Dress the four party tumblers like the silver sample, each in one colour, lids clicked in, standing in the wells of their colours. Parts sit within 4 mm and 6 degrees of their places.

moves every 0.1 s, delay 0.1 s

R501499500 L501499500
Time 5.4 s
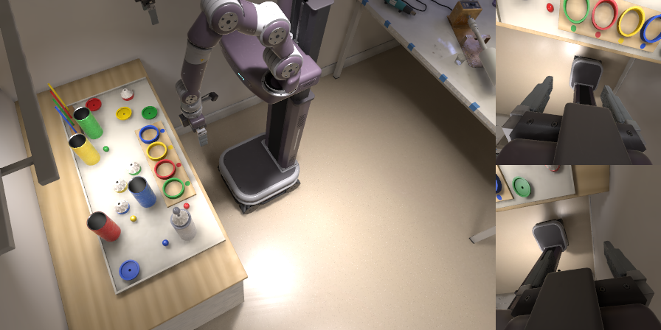C562 R394740558500600500451501587094e440632546 L452756420500600500452500587094e483637433

R500496491
R497492478500498501500
R494487464500497502500 L502500499
R493485454500497503500
R492484449500497503500
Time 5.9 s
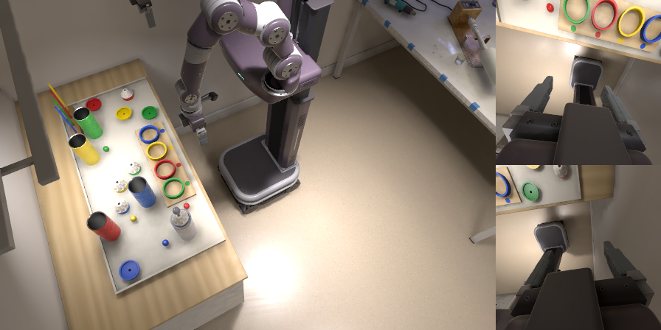C562 R392736547499600500448499586094e441631542 L452756420500600499452500587094e483637433

R492485448499497502500
R491486448499497502500
R490488447499497503500
R491492446498498503500
R491496447497499502500
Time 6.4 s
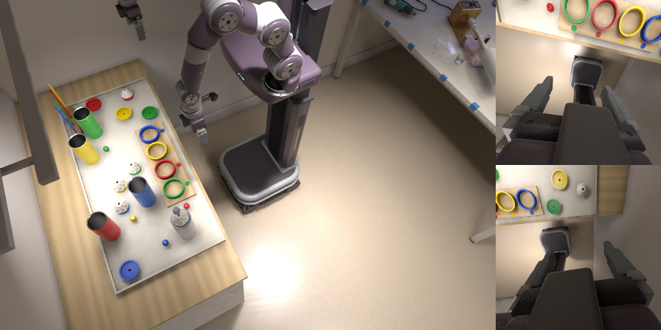C562 R387730520494600500444497583094e444629530 L452756419500600499452500587094e483637433

R492501455498499502500
R495506468
R498509482498500501500
R499511491
R500511496
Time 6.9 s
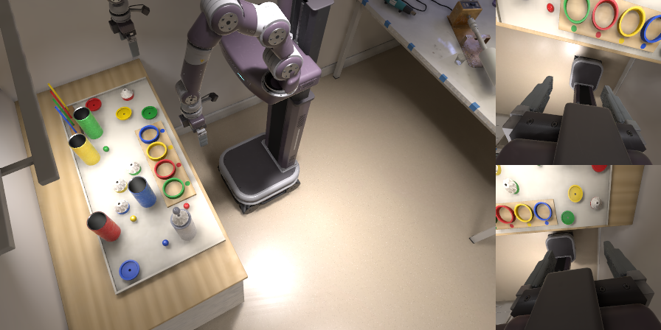C562 R384732503492600498444497583094e440631522 L452756419500600500452500587094e483637433

R501511498
R501508499
hold
hold
hold
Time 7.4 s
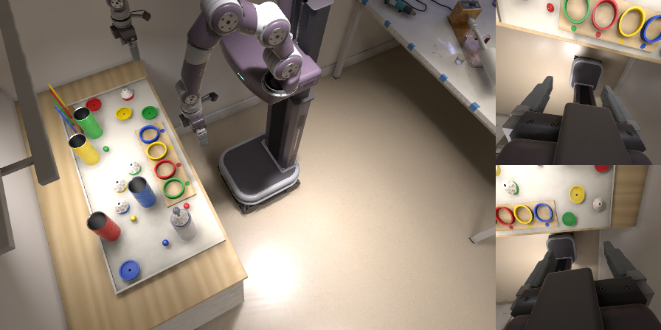C562 R384737502492600497444498583094e438634521 L452756419500600500452500587094e483637433

hold
hold
hold
R502499501
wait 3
B504499500
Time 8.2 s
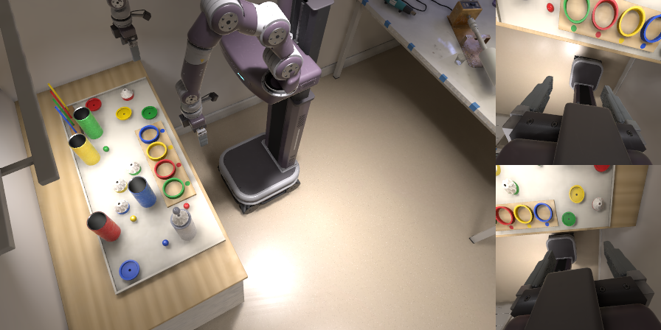C562 R384737502492600497444498583094e438634521 L453756419500600500452500587094e483637433

B514497499
B527494498
B540492497
R494502498 B550490496
B555488495
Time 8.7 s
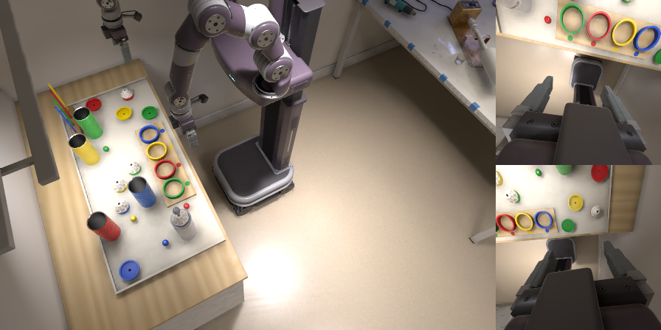C562 R373736499491600497444498583094e429634518 L441756416499600499452500588094e473637430

B555488495
B551489496
B544491497
B533493498
B520496498
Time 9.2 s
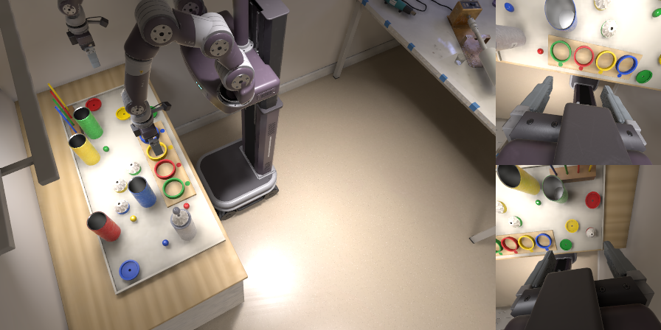C562 R346737493492600497445498584094e403633512 L412756409500600500453500588094e445637423

hold
hold
hold
hold
hold
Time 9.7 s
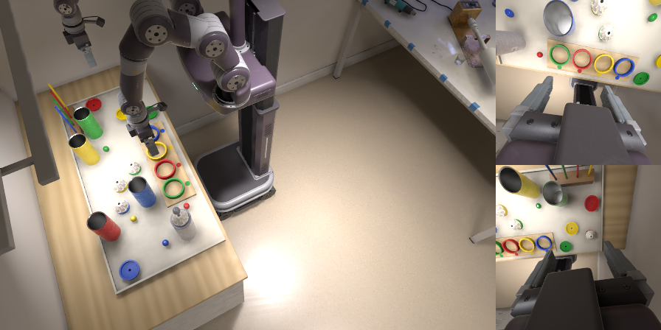C562 R344736493492600497446498584094e398633510 L411756409499600499454500589094e441637421

hold
hold
hold
hold
R502500500 L502500500
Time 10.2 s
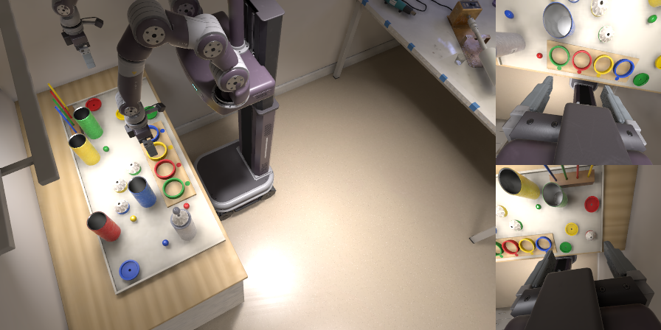C562 R343737493492600497446498584094e398633510 L409756409500600500454500589094e440637421

R501505500e499506499 L500505500e499506499
R500511500e499513500 L500511500e500512500
R500517500e500519500 L501518500e500519500
R501522500e499523499 L501523500e499523499
R502528500e497525499 L501528500e496527498
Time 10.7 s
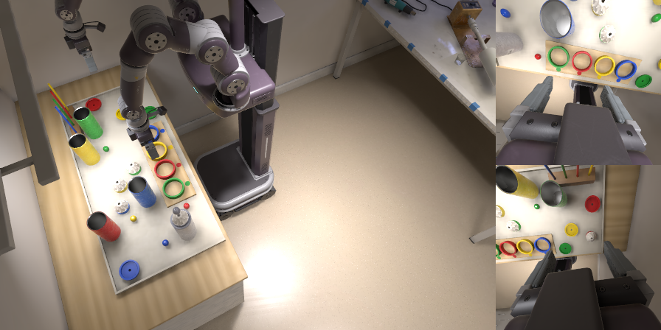C562 R343742492492600497446498584094e397638510 L409762408500600500454500589094e440642421

R502525500e497524499 L501525500e497525499
R501521500e499522500 L501521500e499522500
R501519501e500522500 L501519501e501521500
R501520501e500522500 L501520501e501521500
R501521500e499523500 L501521500e500523500
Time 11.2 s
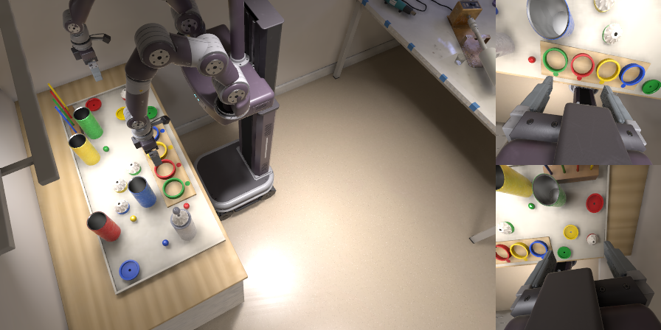C562 R343755493492600497446498584094e397650510 L409775409500600500454500589094e439654421

R501521500e500522500 L501521500e500522500
R501520500e500522500 L501521500e500522500
R501521500e500522500 L501521500e500522500
R501521500e500522500 L501521500e500522500
R502519500e501521500 L501519500e501520500
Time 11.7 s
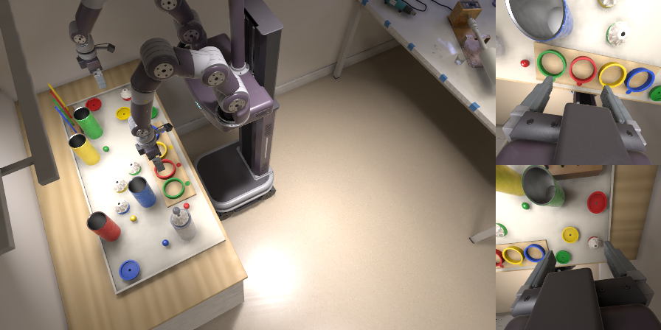C562 R343767492492600497446498584094e397662510 L409786408500600500454500589094e439666421

R501514501e503519501 L501514500e503517501
R501508501e502512501 L501508500e503511501
R501502500
hold
hold
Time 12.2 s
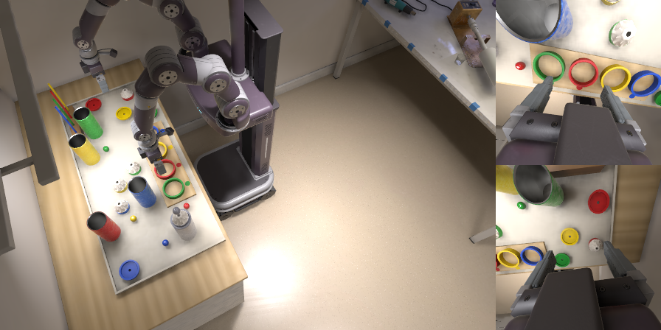C562 R343772493492600497446498584094e398669510 L409791408500600500454500589094e440673421

hold
hold
L500488498
L497476493500499501500
L491469482499497503500
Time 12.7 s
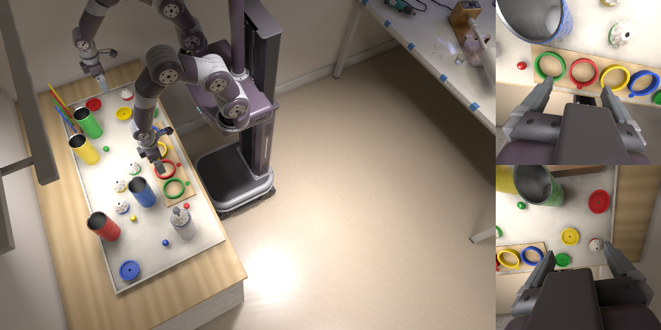C562 R343772492492600497446498584094e398669510 L409788408499600500454500589094e441672421

L485470471498496504500
L480474462497495505500
L478481458497495505500
L478489458496496506500
L480496462496497505500
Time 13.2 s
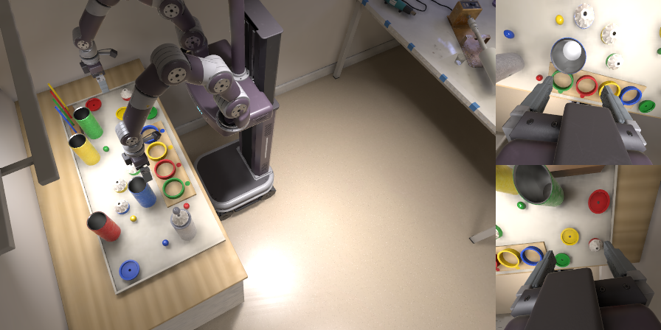C562 R343772492492600497446498584094e397669510 L400775390492600496447499585094e446668418

L486501473497498504500
L492504484498499502500
L497505493498499501500
L499506497
L500507499
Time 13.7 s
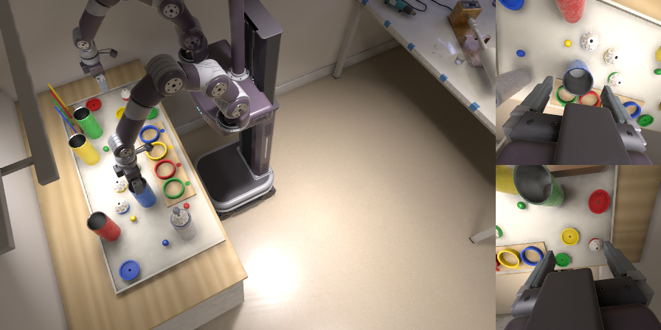C562 R343772492492600497446498584094e398669510 L394777380488599491444500583094e443672412

L501507500500500501500
L501505500
hold
L501500501
L501500501
hold
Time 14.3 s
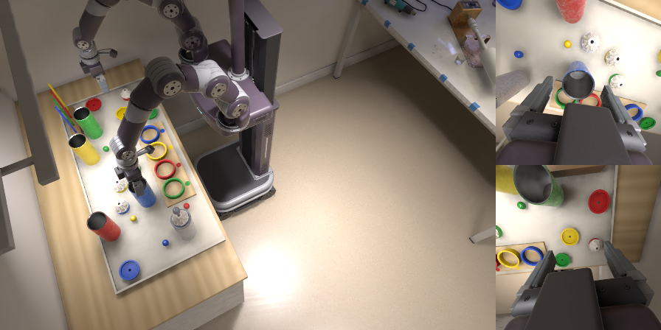C562 R343772492492600497446498584094e398669510 L394780379487599491444500583094e442673411

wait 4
L502498501
hold
hold
hold
L501507502
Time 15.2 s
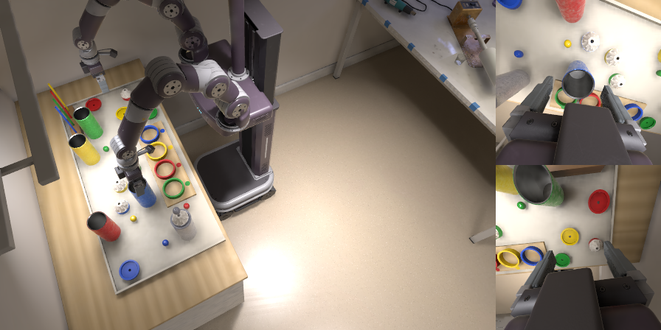C562 R343772492492600497446498584094e398669510 L394779380487599491444500583094e442673412

L501516503
L501524502
L501527501
L501524500
L501518500
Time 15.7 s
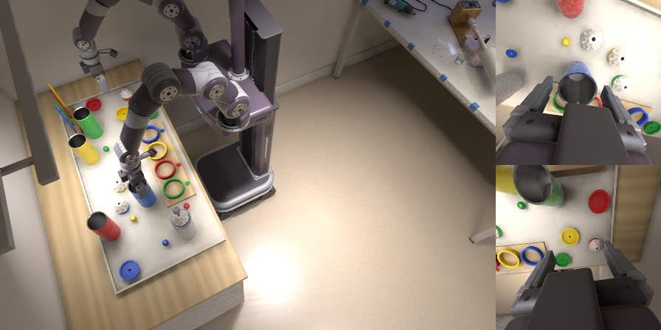C562 R343772492492600497446498584094e398669510 L394789380487599492444500583094e439678409

L502512501
L501507501
L501504501
hold
L501499500
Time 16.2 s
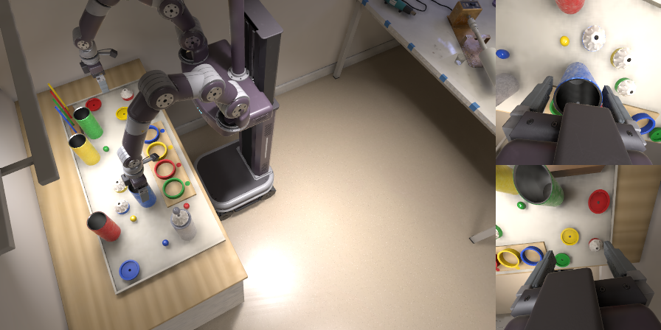C562 R343772492492600497446498584094e398669510 L394795380487599491444500583094e436682408

hold
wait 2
L501499501500500500460
L501499501500500500460
L501499500500500500460
L501499500500500500490
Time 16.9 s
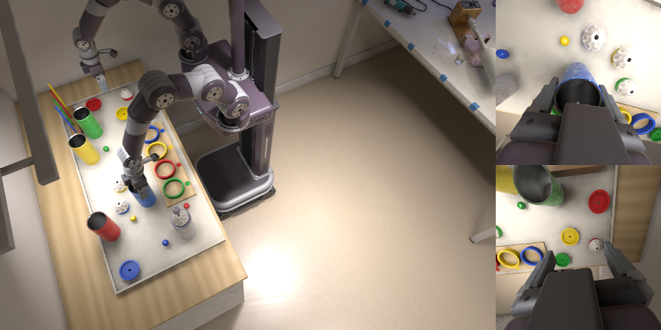C562 R343772492492600497446498584094e398669510 L394795380487599491444500583074e436682408

L501492501500500500490
L501479502500501500490
L499467510499502500500
L498462521500505500500
L497465534500508500500
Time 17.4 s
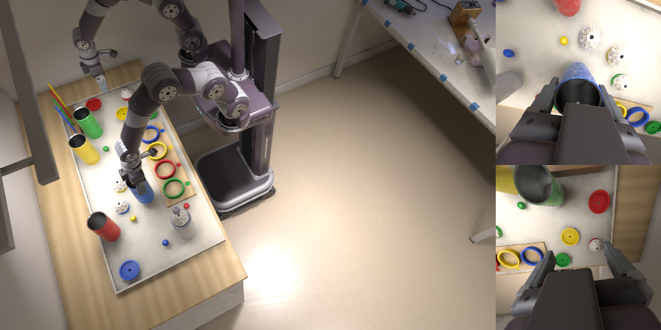C562 R343772492492600497446498584094e398669510 L394786383487599491446500584074e439677411

L496470545500512500500
L495476553500514500500
L495481556501515500500
L495487557501516500500
L495491558501517500500
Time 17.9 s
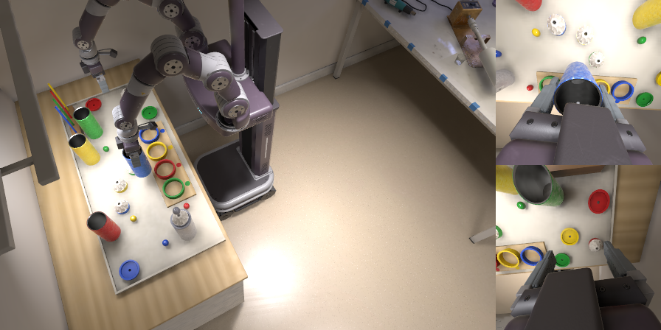C562 R343772492492600497446498584094e398669510 L391773408485599494466501594074e445667425

L495494558501518500500
L495497559501518500500
L495501559501518500500
L495505559501518500500
L495509555501517500500
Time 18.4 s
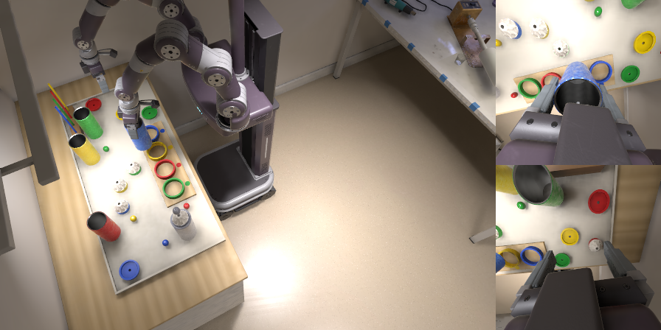C562 R343772493492600497446498584094e397669510 L388772438485599499497500600074e446665438

L496514550500515500500
L497517539500511501500
L499517524501507501500
L500514511
L501511503
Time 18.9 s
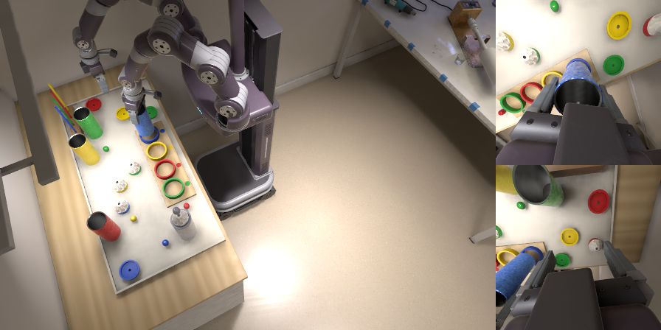C562 R343772493492600497446498584094e397669510 L386780458485599502517500598074e440670448

L501508500500501500500
L502504500
L502501500
hold
hold
hold
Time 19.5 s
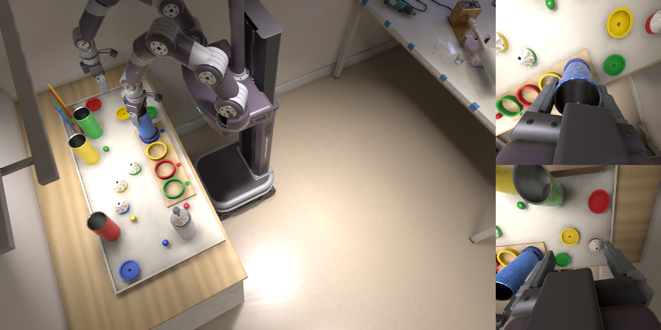C562 R343772493492600497446498584094e397669510 L386783458485599503518500598074e437672449

L501499500
L501500500
L502503500
L503507499
L503513499
L502517499
L502517500
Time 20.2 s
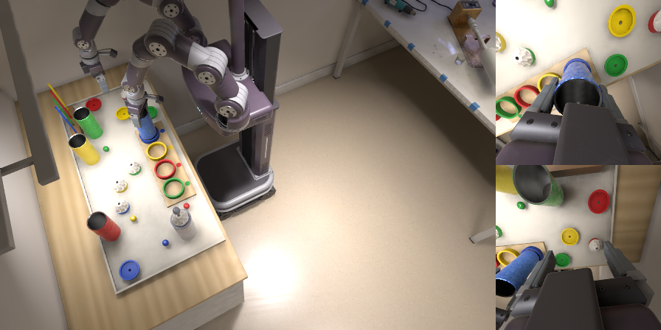C562 R343772493492600497446498584094e397669510 L386787458485599503518500598074e435674449

L502513500
L502506500
hold
hold
hold
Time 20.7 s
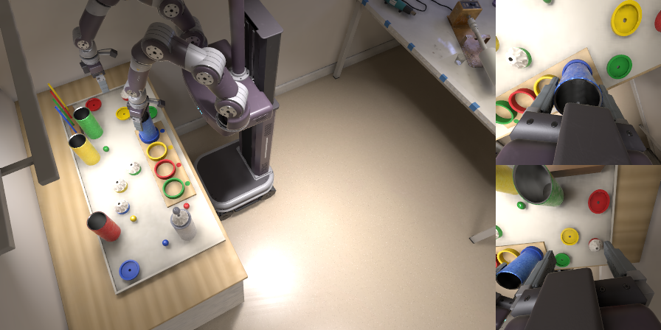C562 R343772493492600497446498584094e397669510 L386792458484599503518500598074e433677450

L502503500500500500510
hold
hold
hold
R501498497 L502496499
R497497485499498501500 L501483499
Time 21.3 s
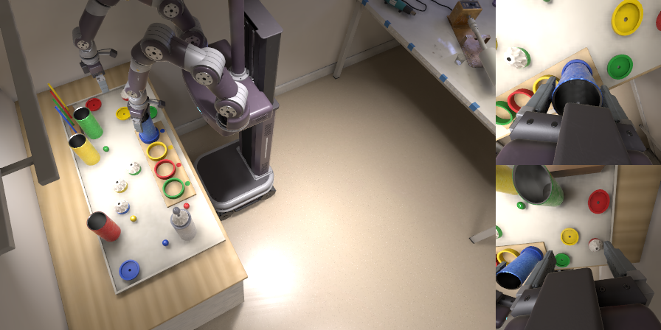C562 R343772493492600497446498584094e397669510 L386793459484599503518500598084e432678450

R493496469499496503500 L501469499
R489494455498496504500 L500465496500499500500
R486494447497495504500 L500468490500497500500
R485495444497495504500 L496471477500493500500
R485496444497496504500 L493472464500489500500
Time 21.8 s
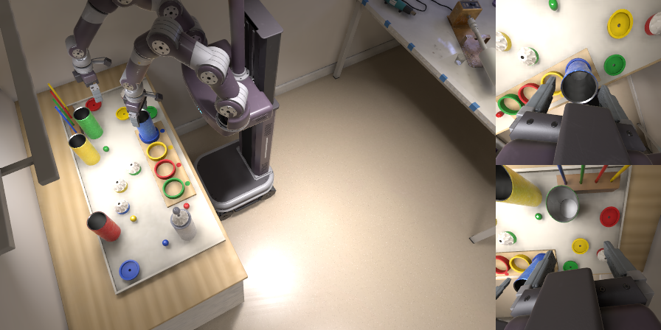C562 R339770476488599494441497581094e396672503 L386780457484599503517500599084e440670448

R485497443496497504500 L491476453500486501500
R485499443495497504500 L491481448500485502500
R485502443495498504500 L491486445499485502500
R485505444495499504500 L490489443499484502500
R487510451496499503500 L490492442499485501500
